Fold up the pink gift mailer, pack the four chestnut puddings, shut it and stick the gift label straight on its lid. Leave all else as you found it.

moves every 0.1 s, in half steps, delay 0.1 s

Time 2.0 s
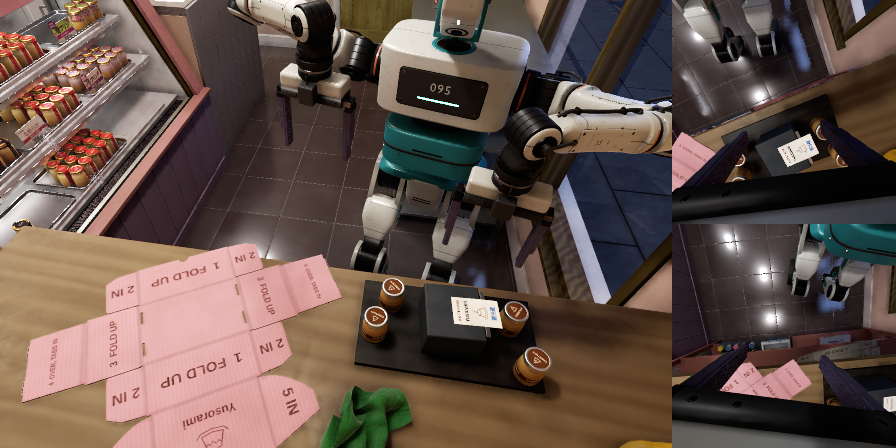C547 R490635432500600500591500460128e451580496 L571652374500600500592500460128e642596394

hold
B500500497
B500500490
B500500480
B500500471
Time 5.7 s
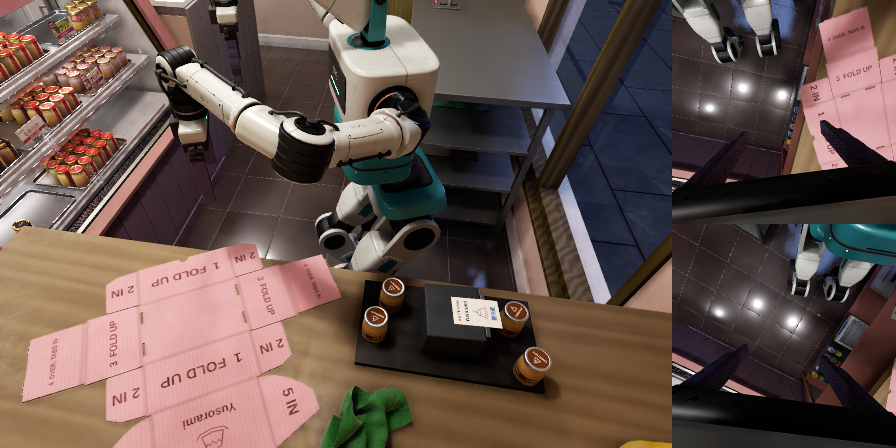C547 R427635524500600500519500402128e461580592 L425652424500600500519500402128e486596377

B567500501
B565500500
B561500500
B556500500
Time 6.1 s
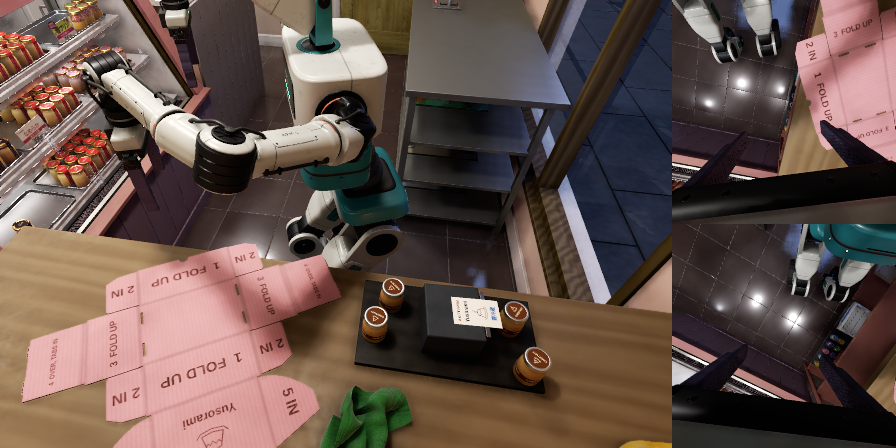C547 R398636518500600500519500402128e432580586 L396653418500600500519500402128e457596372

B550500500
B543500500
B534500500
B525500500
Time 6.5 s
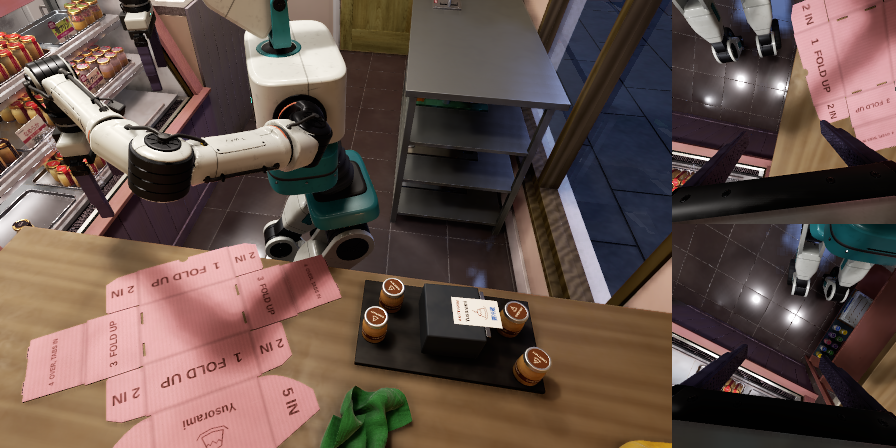C547 R377636514500600500519500402128e410580582 L376653414500600500519500402128e435596367

L502498501 B515500500
B506500500
hold
hold
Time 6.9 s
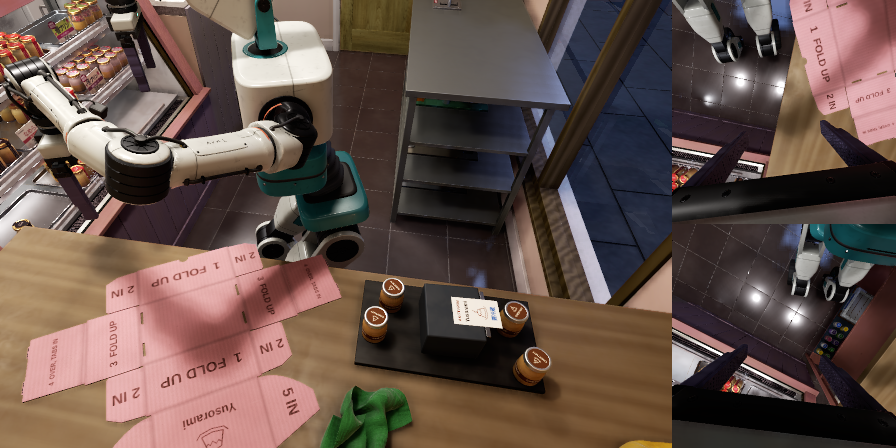C547 R372636513500600500519500402128e402580580 L370653413500600500519500402128e427596366

B501500502
B501500509
B501500519
B500500529
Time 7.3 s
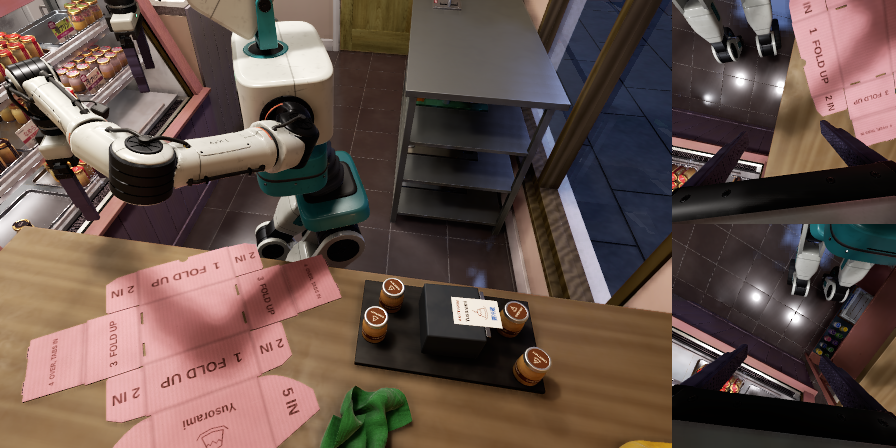C547 R371636511500600500521499402128e401580580 L371653411500600500521500402128e429596365

R501500498 L501500498 B500500539
L501500498 B500500547
B500500555
R501500498 B500500562
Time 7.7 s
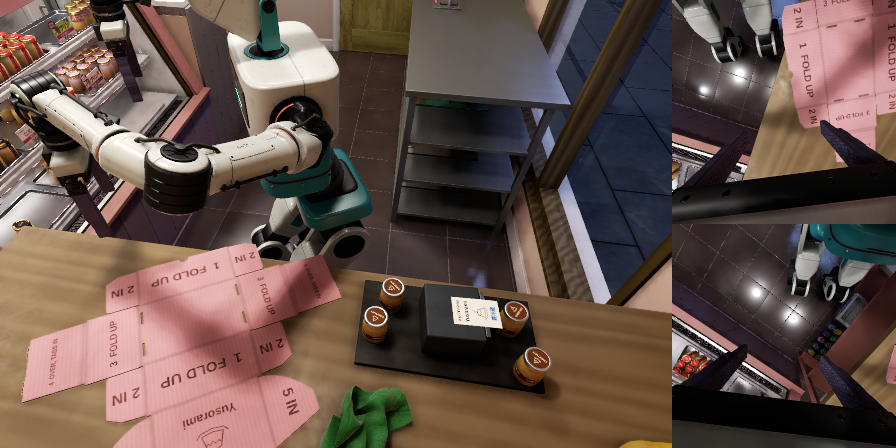C547 R368636497500600500533500406128e391580570 L381652398500600500533500406128e442596360

L502500499 B500500568
B500500572
B500500575
B500500578
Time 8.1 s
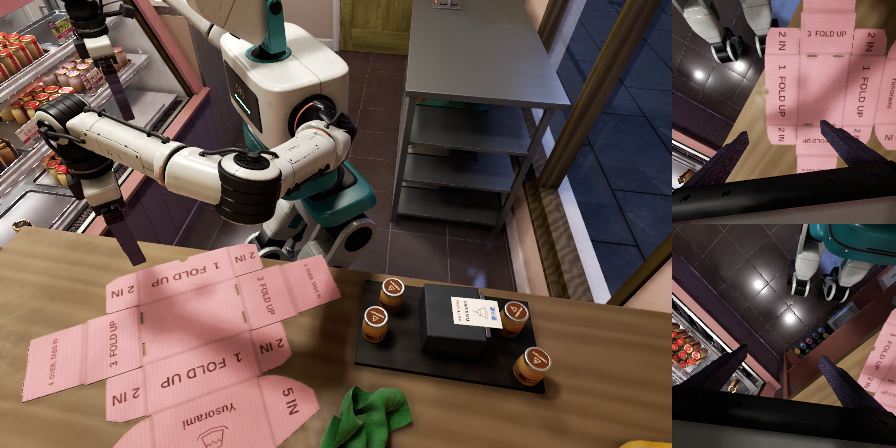C547 R368636473500600500552500415128e374580551 L401652380500600500552500415128e468596356

B500500579
B500500579
B500500577
B500500575
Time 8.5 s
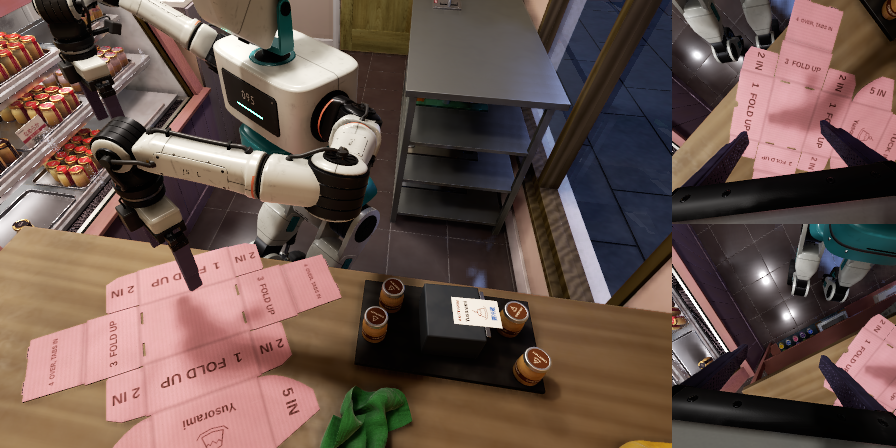C547 R374636444500600500573500432128e359580517 L432652363500600500573500432128e506596358

B500500571
B500500565
B500500558
B500500551
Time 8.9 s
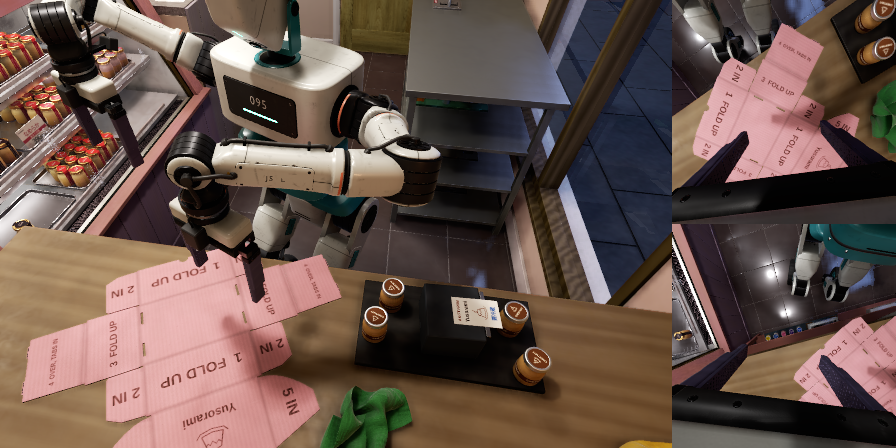C547 R382636426500600500584500446128e354580498 L454652357499600500584500446128e525596365

L498500499 B500500543
B500500534
B500500525
R498500501 L498500501 B500500515
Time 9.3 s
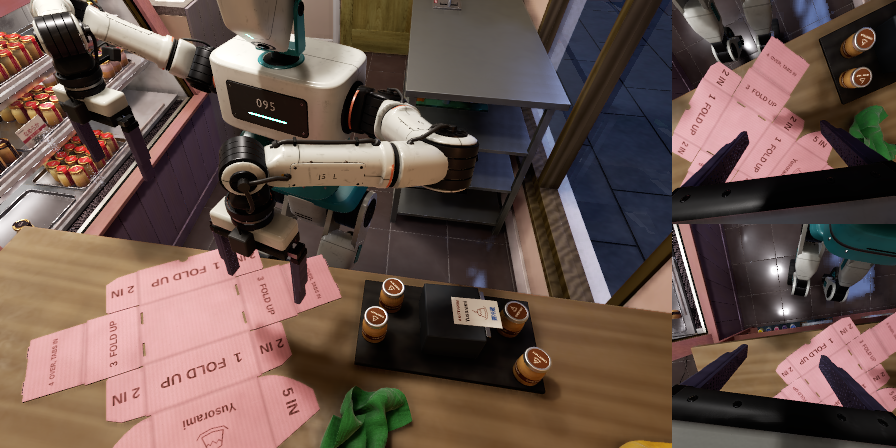C547 R390636415500600500590500457128e353580481 L469652355500600500590500457128e541596372

hold
hold
hold
L500500500
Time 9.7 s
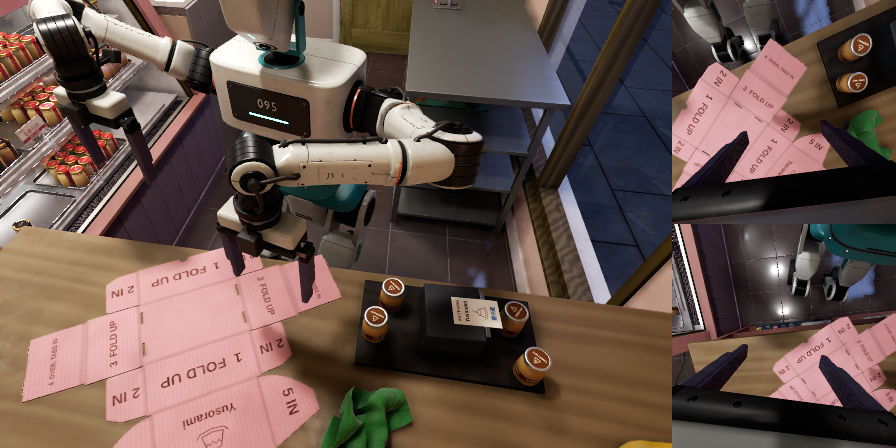C547 R391636414500600500591500459128e353580478 L471652355500600500591500459128e543596374

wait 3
L499502498499500502500
L493504494497498503500
L486508490496494507500
L479512486492492512500
